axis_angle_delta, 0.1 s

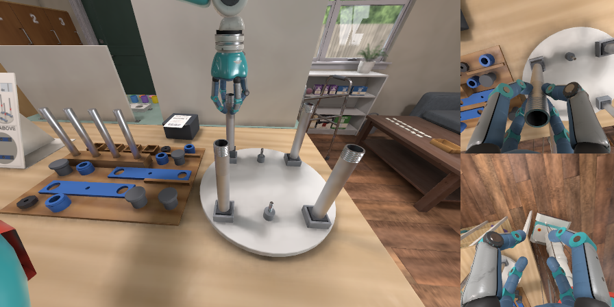R 299 -401 1141, 0 0 -100, -87 49 0, 46, tips 0 -30 123, 30 0 123, 0 30 123, -30 0 123. L 490 259 981, 4 2 -100, 85 -53 3, 18, tips 0 17 122, 17 0 122, 0 -14 122, -14 0 122. Base. Head 32 36. Camera 150 46 1125, 69 43 -59, 53 -85 0

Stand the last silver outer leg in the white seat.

right position: 0.0 0.0 0.0; gripper: 4.7; thumb: 0.0 0.0 0.0; index: 0.0 0.0 0.0; middle: 0.0 0.0 0.0; ring: 0.0 0.0 0.0
left position: -0.1 0.0 -0.5; gripper: 0.3; thumb: 0.1 -2.3 -1.5; index: -3.2 0.4 -2.5; middle: 0.3 2.6 -1.8; ring: 2.7 0.4 -1.9
base: 0.0 0.0 0.0
